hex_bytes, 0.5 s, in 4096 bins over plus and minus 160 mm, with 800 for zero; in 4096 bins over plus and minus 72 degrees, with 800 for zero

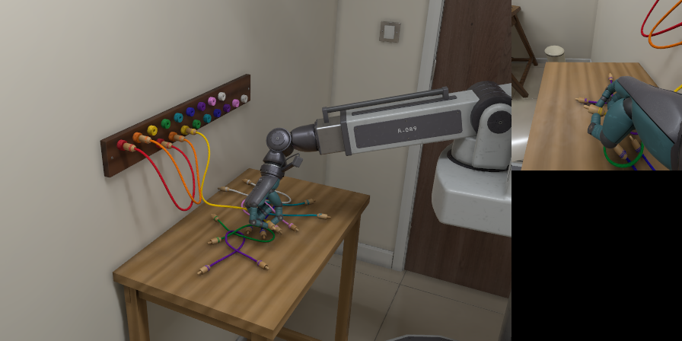R 45 709 1193, 31 90 -31, -85 12 -51, 0, tips 16 35 105, 19 59 104, 7 31 71, -8 28 65, -17 31 56. Base. Camera 784, 0 42 91, 100 -1 0

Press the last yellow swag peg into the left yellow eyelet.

87497A4D46C9888B4CFFF8108417B781D7CD7B88018117ED80180D7F7800800800800800800
